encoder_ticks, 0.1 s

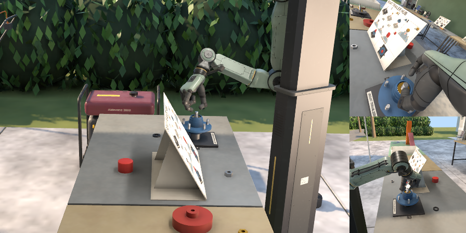R joints -52 -9 120 38 -91 -36, 168 357 141, -27 -1 -96, -17 98 4, 24, tips 22 26 129, 22 86 131, 8 53 80, -13 50 70. Torso joints 808. Base. Camera -1548 1551 816, 80 -51 -32, -53 -85 3
1456,1945,3414,2476,1012,1643,24,22,26,129,22,86,131,8,53,80,-13,50,70,808,0,0,2048

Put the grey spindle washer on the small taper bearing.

1444,1920,3450,2446,1079,1618,27,22,24,129,22,88,131,8,53,87,-13,49,77,808,0,0,2048
